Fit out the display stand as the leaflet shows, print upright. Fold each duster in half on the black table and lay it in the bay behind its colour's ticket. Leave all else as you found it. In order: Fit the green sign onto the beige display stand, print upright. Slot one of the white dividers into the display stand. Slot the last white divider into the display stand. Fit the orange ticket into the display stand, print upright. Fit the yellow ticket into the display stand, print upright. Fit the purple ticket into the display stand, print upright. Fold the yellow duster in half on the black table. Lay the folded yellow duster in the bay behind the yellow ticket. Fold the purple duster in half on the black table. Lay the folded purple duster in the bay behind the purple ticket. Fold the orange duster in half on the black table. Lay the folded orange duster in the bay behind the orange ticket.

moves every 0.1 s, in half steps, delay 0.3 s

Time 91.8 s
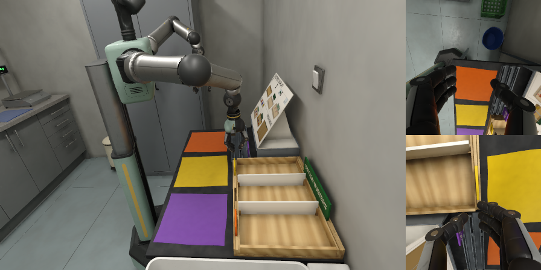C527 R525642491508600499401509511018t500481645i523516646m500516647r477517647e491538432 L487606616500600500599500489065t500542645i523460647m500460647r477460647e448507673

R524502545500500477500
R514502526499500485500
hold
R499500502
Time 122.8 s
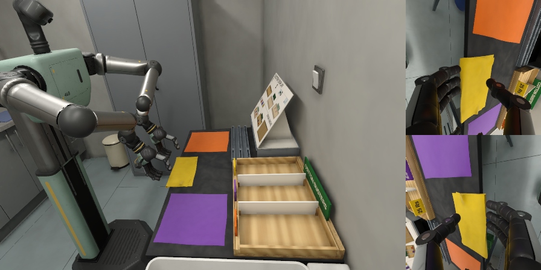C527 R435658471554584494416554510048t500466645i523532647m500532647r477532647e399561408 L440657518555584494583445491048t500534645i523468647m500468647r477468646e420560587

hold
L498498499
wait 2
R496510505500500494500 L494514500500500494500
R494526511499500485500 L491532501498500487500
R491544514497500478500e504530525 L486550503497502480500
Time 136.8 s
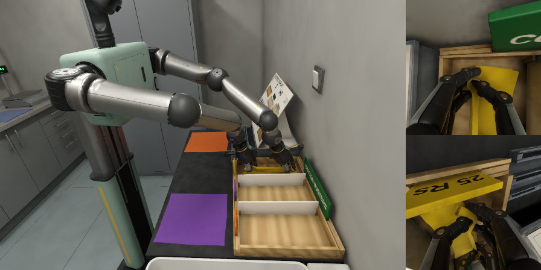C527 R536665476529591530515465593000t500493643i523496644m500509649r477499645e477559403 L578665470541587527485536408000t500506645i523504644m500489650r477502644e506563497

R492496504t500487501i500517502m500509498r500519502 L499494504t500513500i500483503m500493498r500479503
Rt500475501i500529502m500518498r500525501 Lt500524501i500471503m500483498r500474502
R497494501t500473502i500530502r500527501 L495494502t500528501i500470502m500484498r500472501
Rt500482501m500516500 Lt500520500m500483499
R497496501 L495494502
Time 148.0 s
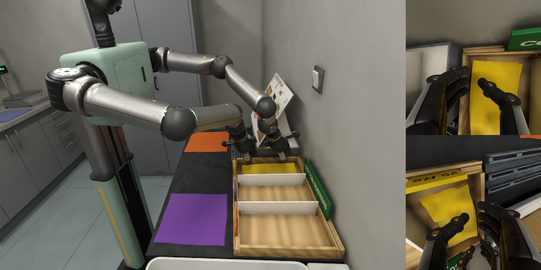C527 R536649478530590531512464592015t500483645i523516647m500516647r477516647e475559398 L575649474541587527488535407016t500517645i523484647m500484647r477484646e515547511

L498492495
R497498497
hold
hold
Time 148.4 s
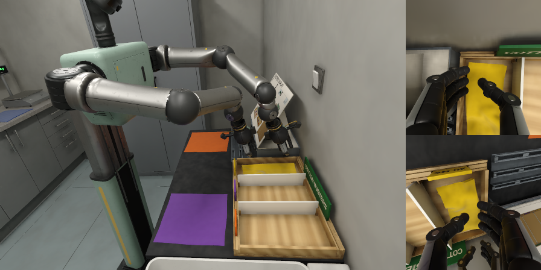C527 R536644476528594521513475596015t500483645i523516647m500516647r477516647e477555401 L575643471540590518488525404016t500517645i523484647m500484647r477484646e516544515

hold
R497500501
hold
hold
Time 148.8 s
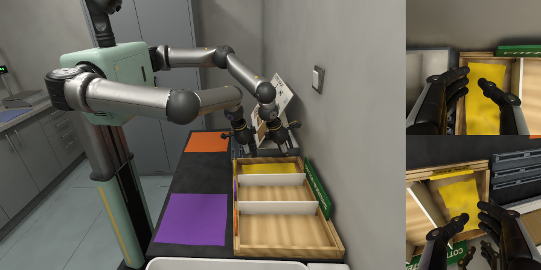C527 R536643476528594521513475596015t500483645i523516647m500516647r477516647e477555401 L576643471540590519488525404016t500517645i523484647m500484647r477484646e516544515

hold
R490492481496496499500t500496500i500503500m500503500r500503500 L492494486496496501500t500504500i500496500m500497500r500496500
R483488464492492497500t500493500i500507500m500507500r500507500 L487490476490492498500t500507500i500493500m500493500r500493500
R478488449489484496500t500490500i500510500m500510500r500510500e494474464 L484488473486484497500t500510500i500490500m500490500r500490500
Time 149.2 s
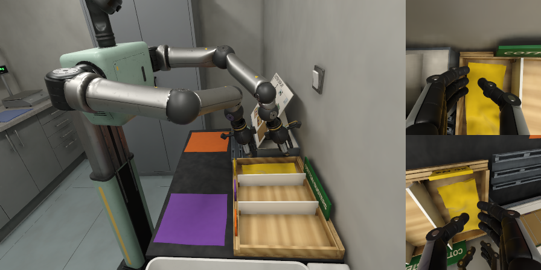C527 R536644476528594521513475596015t500483645i523516647m500516647r477516647e477555401 L576643471540590519488525404016t500517645i523484647m500484647r477484646e516544515

R474492442485476495500t500489500i500511500m500511500r500511500 L480490478482476496500t500511500i500489500m500489500r500489500
R474494442482470491500t500489500i500510500m500510500r500510500 L479496488481472495500t500511500i500490500m500490500r500490500
R477498445482468491500m500507500 L478500496479470494500
R479500448484468492500 L479502499479468494500
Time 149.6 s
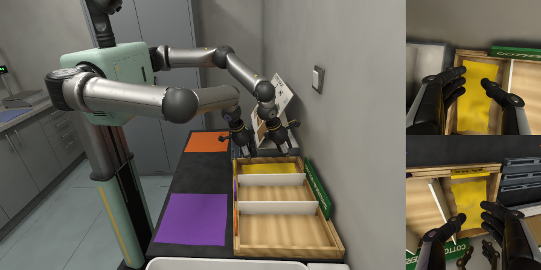C527 R532642466529594516501483599033t500474645i523525647m500525647r477525647e476550393 L573641466539591514499516401034t500526645i523475647m500475647r477475646e516544516

R482498451484468492500 L477502500481468495500
R482500449482466491500 L473502499481468495500
R485500448481468493500 L471500498481468495500
R485500448483468494500 L470500500480468497500
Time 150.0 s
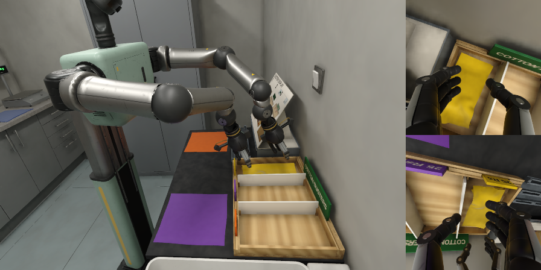C527 R527642454532594512475496597047t500467645i523531647m500532647r477531647e473546385 L569642466540591510523500403048t500533645i523468647m500468647r477469646e517546521

R487500448483468494500e487476472 L468500499480468497500
R491500450481468493500 L467500498480468497500
R492500450481468493500 L465500496480470497500
R492500450481468495500 L465500496481470499500
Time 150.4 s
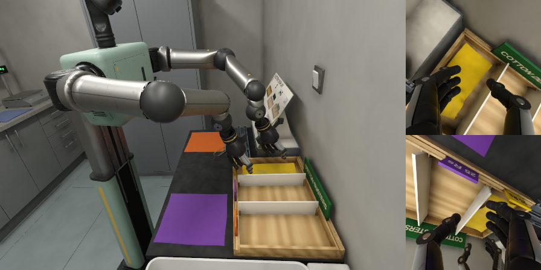C527 R525642442534594507452511587048t500467645i523532647m500532647r477532647e469541378 L562642465541591506546485413048t500534645i523468647m500468647r477468646e517549527

R494500451481468495500 L462500495481468499500
R496500452481470495500 L460500494479468499500e499502508
R498500452481468495500 L458502493479468499500e500490500
R499500457481468495500 L458500491479468499500e500496500
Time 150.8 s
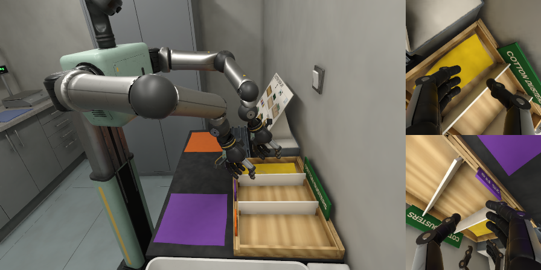C527 R524643432537593503433525570048t500467645i523532647m500532647r477532647e466537373 L555642464541591502565472429048t500534645i523468647m500468647r477468646e517552530

R499502457480468497500 L457500491479470499500e500498500
R502498460482470498500 L457500491481470499500e502490494
R503498467484476496500 L463500491485474501500
R501500475486482497500 L469498491487480502500
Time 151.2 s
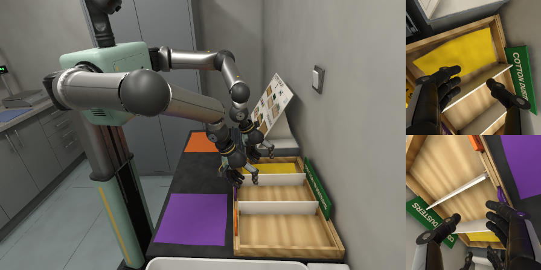C527 R524643421540592498420536548048t500467645i523532647m500532647r477532647e463534369 L546643462542591498579462452048t500534645i523468647m500468647r477468646e517550532

R502498484490488498500 L481498495491488501500e499498496
R500498494496494499500 L489500500496494501500e499492491
R498498499
R497500501500500500500
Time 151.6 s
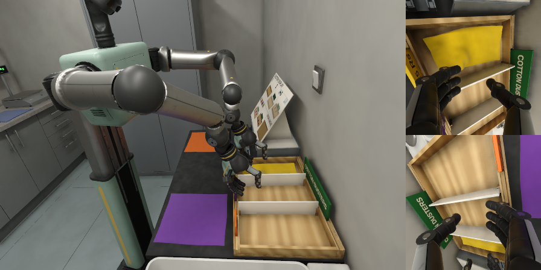C527 R525643415542591495414541532048t500467645i523532647m500532647r477532647e462532368 L540643460542591495586459469048t500534645i523468647m500468647r477468646e517550531

R497498501
R497498501
hold
hold
L499498502
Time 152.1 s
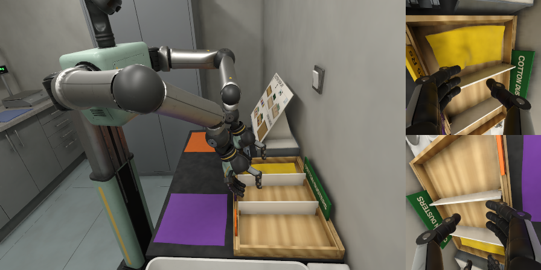C527 R525643415542591495414541531048t500467645i523532647m500532647r477532647e462532368 L540643460542591495586459469048t500534645i523468647m500468647r477468646e517549530

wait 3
B498499501
B493494503
B486488505
L492496499501500498500 B479481508
B472475511
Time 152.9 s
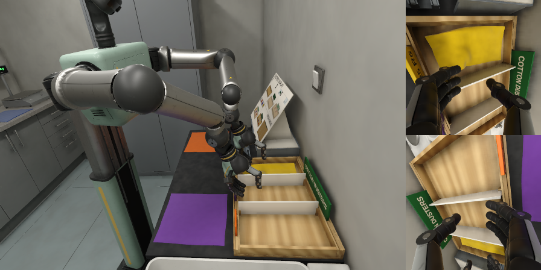C527 R525643415542591495414541531048t500467645i523532647m500532647r477532647e461532367 L540643460542591495586459470048t500534645i523468647m500468647r477468646e516549530

B465470514
B459465516
B456462517
B454459518
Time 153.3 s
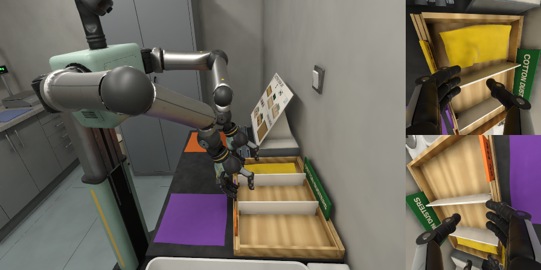C527 R514643414542591496413541528048t500467645i523532647m500532647r477532647e450532363 L528643459542591496587459472048t500534645i523468647m500468647r477468646e500549528

B450456520
B449454521
B448454521
B449455520
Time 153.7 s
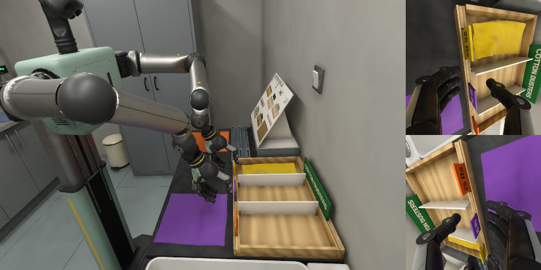C527 R493643410542591499412541524048t500467645i523532647m500532647r477532647e432532356 L505643456542591499588459477048t500534645i523468647m500468647r477468646e473549523

B451457519
B454460518
B459464516
B464468514
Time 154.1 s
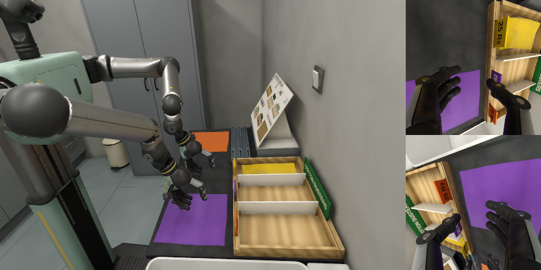C527 R470643404542591501411541518048t500467645i523532647m500532647r477532647e413532346 L479643450542591502589458482048t500534645i523468647m500468647r477468646e443549516

B469473513
B475479510
B483485507
B490491504
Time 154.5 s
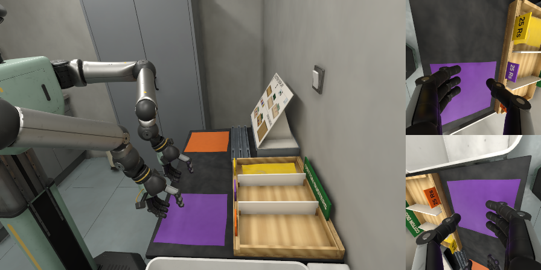C527 R453643398542591504410541514048t500467645i523532647m500532647r477532647e399532339 L459643445542591504590459486048t500534645i523468647m500468647r477468646e422549509

hold
hold
hold
hold
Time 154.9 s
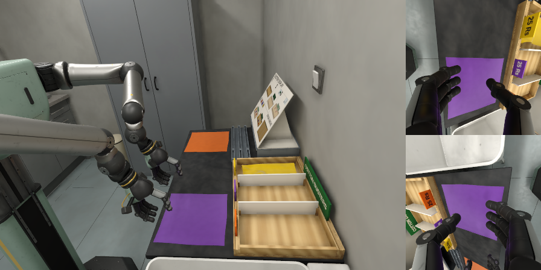C527 R446643395542591504410541512048t500467645i523532647m500532647r477532647e395532336 L451643443542590504590458488048t500534645i523468647m500468647r477468646e415549507

hold
hold
hold
hold
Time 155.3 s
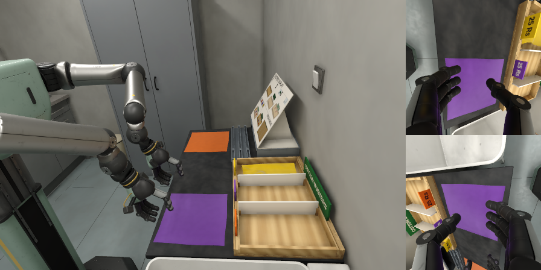C527 R447643396542591504410541512048t500467645i523532647m500532647r477532647e395532336 L452644444542591504590459488048t500534645i523468647m500468647r477468646e416549507

hold
hold
R486516503497500497500 L487514502497500501500
R471536504496502494500 L471532502495500502500
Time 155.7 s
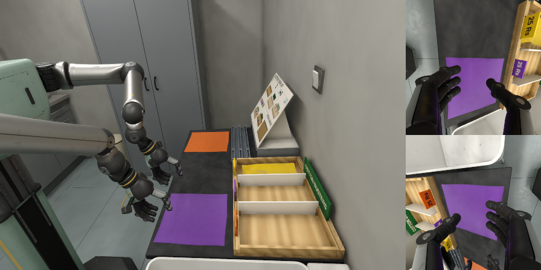C527 R447643396542591504410541512048t500467645i523532647m500532647r477532647e395532336 L452643443542591504590459488048t500534645i523468647m500468647r477468646e416549507

R455560507492502493500e512556515 L457556506492502504500
R448576509488502491500e511578521 L451570506492502505500
R450588509489502490500e507590528 L453582506492502505500
R459588506493502491500e497592520 L464582504492502505500
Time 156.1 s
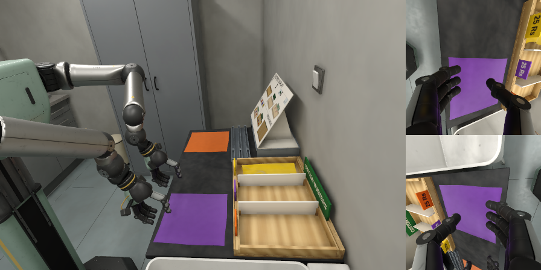C527 R443648396544590502411544512048t500467645i523532647m500532647r477532647e397538338 L448648443541591502591460489048t500534645i523468647m500468647r477468646e414553510

R478576503495502496500e492578510 L482570502
R494560498e494550511 L497554501
R503546499e497532509 L503542499
R502532501e495526502 L501530498
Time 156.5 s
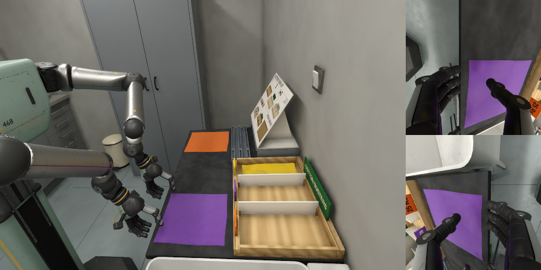C527 R434667398549587495414549510048t500467645i523532647m500532647r477532647e397557342 L440666445537593496592463490048t500534645i523468647m500468647r477468646e412563513

R489516500e489526490 L485514501
R476508502e488522485 L471508502
R469506504 L464506504t500497500
R464504504t500506500 L458504504t500494500
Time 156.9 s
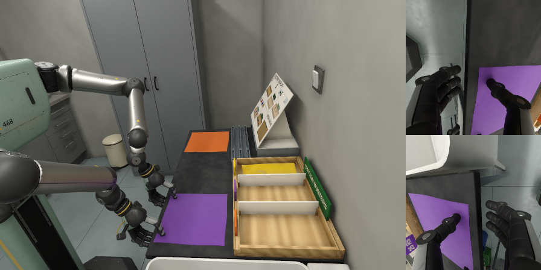C527 R434676398550586494414550510049t500466645i523532647m500532647r477532647e395563342 L440674444538593496592462490049t500535645i523468647m500468647r477468646e411567512

R463504503t500509499 L456504505t500491499
R463502503t500511499 L457502508t500490499
R469498504500498500500t500512499 L466494505500500500500t500488499
R480492503499498496500t500513499 L482486502500500494500t500488499
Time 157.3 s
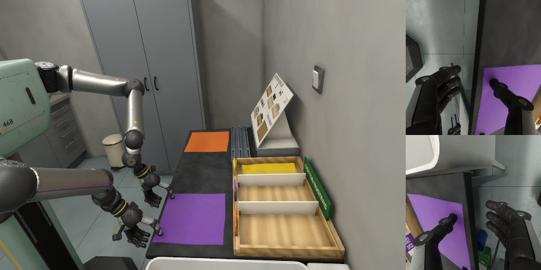C527 R429676399550586494414551510055t500459646i523532647m500532647r477532647e394565341 L434674445538592496592462490055t500541646i523468647m500468647r477468646e410568513

R492490499499500491500t500512498 L497488501499502485500t500490499
R501488498498500487500t500509498 L509494499498502476500t500498500
R509490499499500480500t500504499 L511500498497500467500t500503500
R515494501498500476500t500497501 L511502498496500464500t500505500
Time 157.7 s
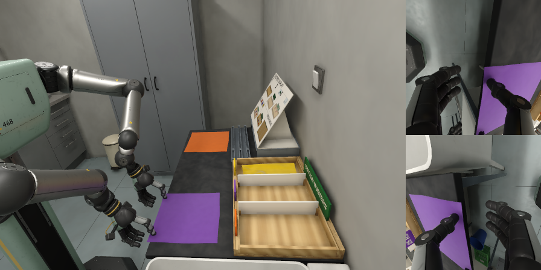C527 R425675399553585494416553509047t500467645i523532647m500532647r477532647e393566341 L429673446541591495590458490045t500531645i523468647m500468647r477468646e409569515

R513498498496500475500t500494501 L511502500496500464500
R511498498496500475500 L511500500495500466500
R509498499499500480500 L509500499497500473500
R507498498500500487500 L506498500497500484500
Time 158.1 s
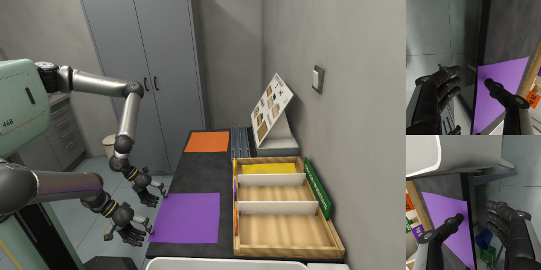C527 R427674399565576493424565508043t500471644i523532647m500532647r477532647e394566343 L433673445561579493578438491046t500532645i523468647m500468647r477468646e409570513

R503498499500500494500 L502498501498500493500
hold
hold
hold
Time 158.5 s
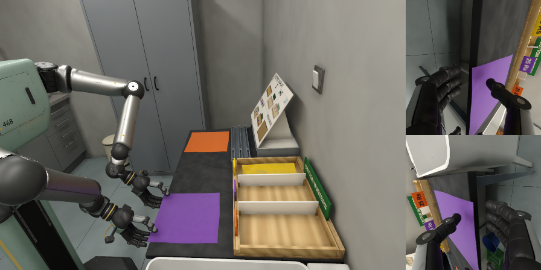C527 R430674399574567492433574507047t500467645i523532647m500532647r477532647e396565348 L435673445573567492567426493048t500534645i523468647m500468647r477468646e412567506

Rt500503500i500496500m500496500r500496500 Lt500497500i500504500m500504500r500503500
Rt500505500i500495500m500495500r500494500 Lt500496500i500505500m500505500r500505500
Ri500494500m500495500 Lt500496500i500505500m500505500
Rt500505500i500494500m500495500r500494500 Lt500496500i500506500m500505500r500505500
Rt500505500i500494500m500495500r500494500 Lt500496500i500506500m500505500r500505500
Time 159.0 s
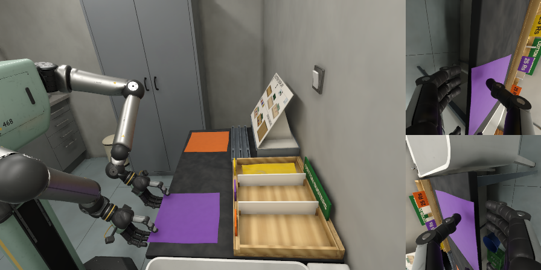C527 R430674399574567492433574507043t500469645i523529647m500529647r477529647e396565348 L435673445574567492567426493044t500532645i523471647m500471647r477470646e412567506

Ri500494500m500495500r500494500 Lt500496500i500506500m500505500r500505500
Rt500504500i500494500m500495500r500494500 Lt500496500i500506500m500505500r500505500
Rt500504500i500494500m500495500r500494500 Lt500496500i500506500m500505500r500505500
Rt500504500i500494500m500495500r500494500 Lt500496500i500506500m500505500r500504500
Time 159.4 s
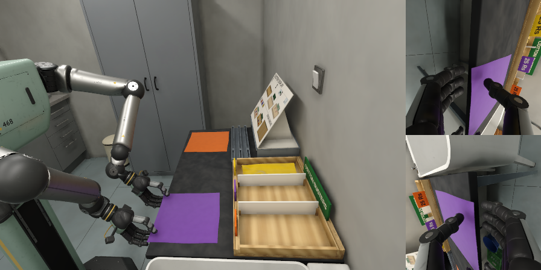C527 R430674399574567492433574507032t500474645i523522647m500523647r477522647e396565348 L435673445574567492567426493034t500528645i523478647m500476647r477476646e412567506

Rt500504500i500494500m500495500r500494500 Lt500496500i500506500m500505500r500505500
Rt500504501i500494500m500495500r500494500 Lt500496500i500506500m500505500r500505500
Rt500504501i500494500m500495500r500494500 Lt500496500i500506500m500505500r500505500
Rt500505500i500494500m500495500r500494500 Lt500496500i500506499m500505500r500505500
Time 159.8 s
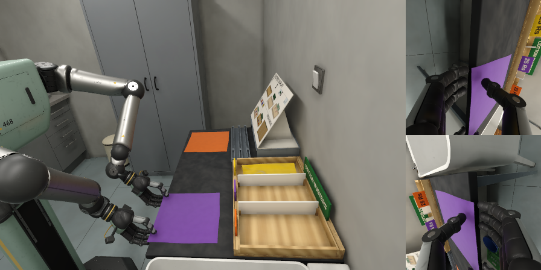C527 R430674399574567492433574507022t500478645i523515647m500518647r477515647e396565348 L435673445574567492567426493024t500523645i523484647m500482647r477482646e412567506

Rt500506500i500494500m500494500r500494500 Lt500496500i500506499m500505500r500505500
Rt500506500i500494500m500494500r500494500 Lt500496500i500505500m500505500r500505500
Rt500506500i500494500m500494500r500494500 Lt500496500i500505500m500505500r500505500
Rt500506500i500494500m500494500r500494500 Lt500496500i500505500m500505500r500505500
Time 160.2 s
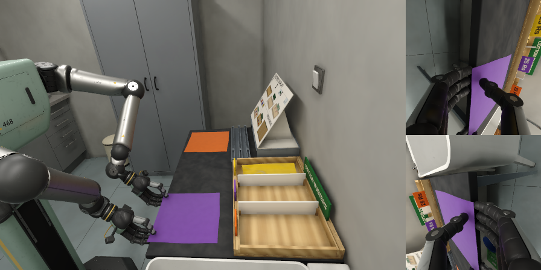C527 R430674399574567492433574507011t500483645i523508647m500512647r477508647e396565348 L435673445574567492567426493013t500519645i523491646m500488647r477487646e412567506

Rt500506500i500499499m500494500r500499499 Lt500496500i500505500m500505500r500505500
Rt500507499m500494499 Lt500496500i500504500m500505500r500505500
Rt500506498i500494498m500497499r500494498 Lt500496501i500501500m500506500r500505500
Rt500508496i500492498m500496498r500492498 Lt500496501r500505500
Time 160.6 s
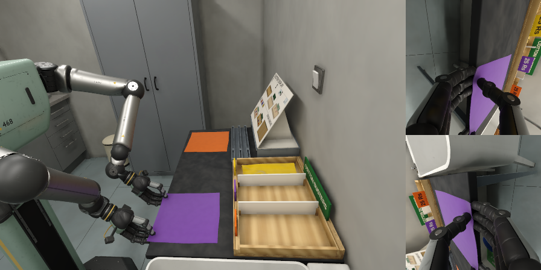C527 R429673399574567492433574507001t500487646i523505648m500506647r477505648e396565348 L435673445574567492567426493004t500515645i523497647m500494647r477493647e412567506

Lt500495500r500504500
Lt500493499
Lt500495498i500502499m500505498r500502499
Rm500496498 Lt500492497i500504499m500507497r500505498
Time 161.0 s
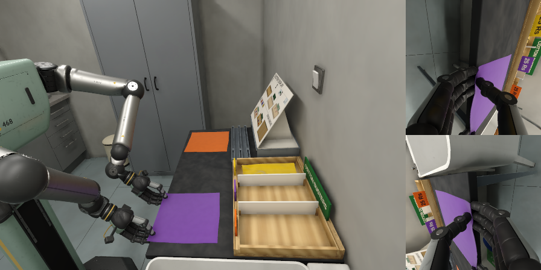C527 R429673399574567492433574507000t500488646i523503648m500505647r477503648e396565348 L435673445574567492567426493000t500512646i523498647m500496648r477498647e412567506

Lt500492496
Li500504499
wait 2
L500498500
R500498500 L500496500
R498494499 L498494499
R496490501 L496490501
R494488500 L494488500
R496490501 L493490502t500492497
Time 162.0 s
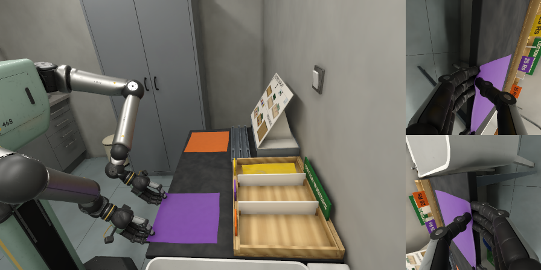C527 R429673399574567492433574507000t500488646i523503648m500505647r477503648e396566347 L435672445573567492567426493000t500512645i523499647m500496648r477499647e412567506

R496494501t500508497m500495498 Lt500492497i500501499m500508496
Ri500499499r500498499 Lt500492497i500501499m500509496r500502499
Rt500509496i500499499m500494498r500497499 Lt500491496i500501499m500510496
Rt500510495i500498499 Lt500491496r500503499
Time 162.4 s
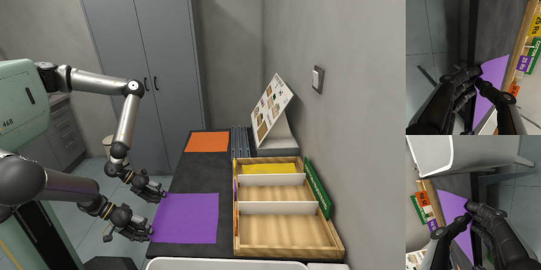C527 R429671399574567492433574507000t500489645i523498646m500506647r477499646e396565346 L434670445574567492567426493000t500510645i523502646m500495649r477501646e412567508

Rt500511495m500493497r500497498 Lt500490495i500501499m500511495r500503498
Rm500492497r500497498 Lt500490495i500502499r500503498
R489494500501500504500t500511496i500499500 L489496500501500504500t500489495m500512495r500504498
R478490503500500511500t500511495i500498499r500496498 L478490503502500511500t500489495
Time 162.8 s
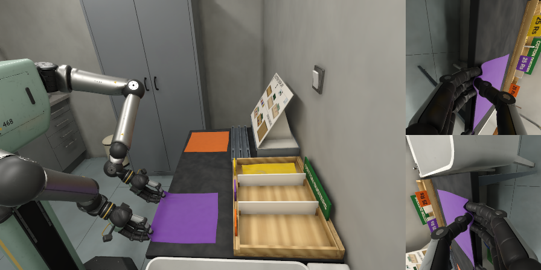C527 R428671399574567492433574507000t500490645i523497645m500506647r477498646e396565346 L434671445574567492567426493000t500509645i523503645m500494649r477502646e412567507

R464484504501500520500m500490496 L463484503503500520500t500488494i500502499m500513494r500504498
R454478504503500527500t500511494i500498499m500489495e457540442 L452478504503500527500t500487494e451556571
R449476505504500531500m500488495r500496498e455546454 L449476505502500530500e443568556
R447476504503500533500e468540476 L449474505504500531500e452566525
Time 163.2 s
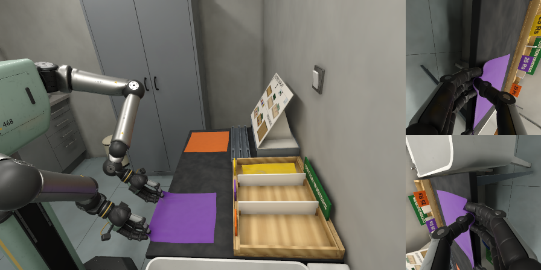C527 R425670399570571493429570508000t500493644i523495644m500508648r477497645e392568340 L431669445569572492571430492000t500508644i523505644m500495649r477503645e408571516

R448476502503500533500e485522495 L449474507505500534500e477542494
R448476502503502533500e508492507 L449476507505498534500e511498474
R450478503503502533500e525468513 L453478506504498531500e529466472
R454480503502500529500e528458512 L457480506505500527500e533456478
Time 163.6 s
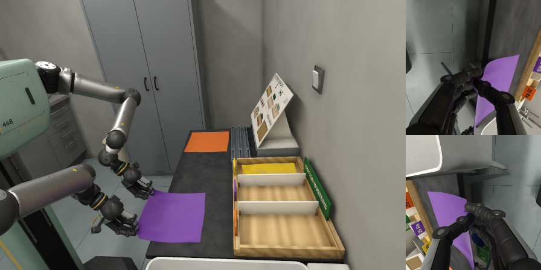C527 R414665401551586495415551509000t500494643i523493643m500508648r477496645e385576333 L419664446551586493585449490000t500508644i523506643m500494649r477504644e399584523

R463484503501500522500e522462510 L464484504504500523500e528462482
R473488503498500516500e514472507 L473488503503500516500e517472487
R485494501e509484503 L486492503
L495496502501500503500
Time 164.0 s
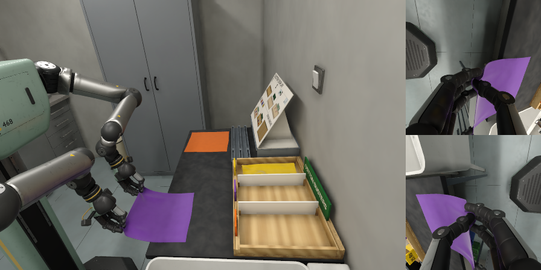C527 R403661402531595497406531511000t500494643i523493643m500508648r477496645e389569335 L409660448531595496594469490000t500508644i523506643m500494649r477504645e405577519

hold
hold
R514486497502500505500e505472493 L516486497501500504500e514472497
R534468495503500510500e514442492 L536470496501500509500e524444494
